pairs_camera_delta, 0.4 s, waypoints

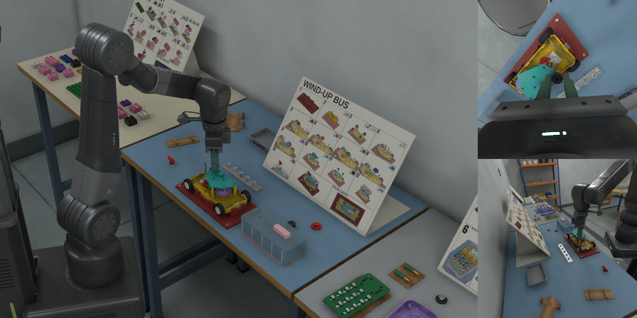R -68 13 1896, 0 83 56, 0 -56 83, 24. Base. Camera 1980, 0 -82 -57

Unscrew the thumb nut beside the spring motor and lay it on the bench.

position x=+0 y=+0 z=+0 rotation rx=+0.5 ry=-7.9 rz=-5.4 grip=-23
